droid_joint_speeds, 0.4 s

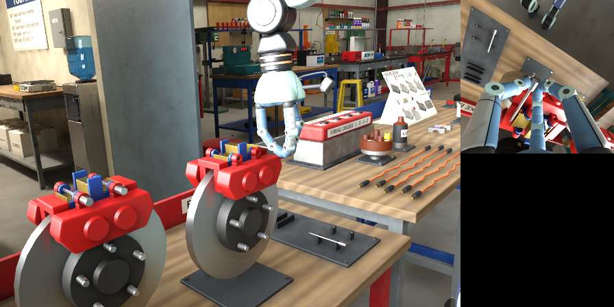R joints -22 7 112 -2 58 -73, 354 148 1029, -9 -1 -100, -11 99 0, 5, tips 0 -20 146, 6 3 146, -4 3 145. Torso joints 262. Base. Camera -156 696 1226, 75 -61 -26, -64 -77 -5

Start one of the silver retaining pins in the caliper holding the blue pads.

[-0.04, 0.07, -0.11, 0.00, 0.04, 0.04, 0.94, 0.000, 0.000, 0.000, 0.000, 0.000, 0.000, 0.000, 0.000, 0.000, 0.000, 0.000, 0.000, 0.000]
